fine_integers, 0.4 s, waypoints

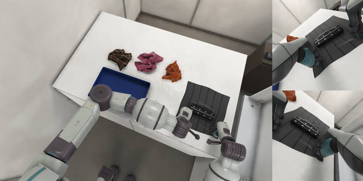R 698 -439 827, -3 0 -100, 100 4 -3, 0, tips 22 57 152, 32 64 155, 7 57 153. L 689 -232 826, -4 0 -100, -100 0 4, 0, tips 20 -53 153, 31 -62 155, 5 -56 152. Base. Camera 404 -83 1847, 30 20 -93, 45 -89 -4
69774,-43886,82713,-21629,-22460,255,0,2174,5705,15195,3225,6428,15548,725,5707,15276,68937,-23167,82647,22016,-22074,-428,0,2032,-5310,15267,3094,-6216,15473,452,-5609,15245,0,0,0

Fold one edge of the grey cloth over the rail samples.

69909,-43883,83466,-21703,-22539,126,0,2546,8770,13593,2810,3815,14257,657,4891,14743,68801,-23164,83227,22114,-22192,-218,1,2615,-8608,13675,2792,-3860,14312,681,-4850,14830,-10,-21,0
